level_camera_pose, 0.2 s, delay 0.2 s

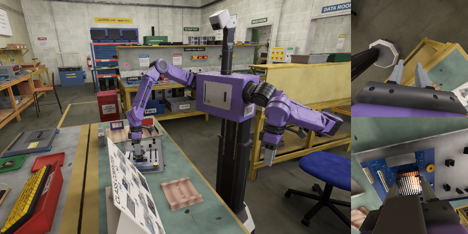R -221 544 967, 0 100 0, -11 0 99, 54. L 363 423 659, 0 100 0, -63 0 -78, 33. Base. Camera 599, -1 34 94, 100 2 0
R445636492500600500489500599054 L591606415500600500437500422033 B500500500

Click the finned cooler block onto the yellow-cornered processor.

R445642492500600500489500599044
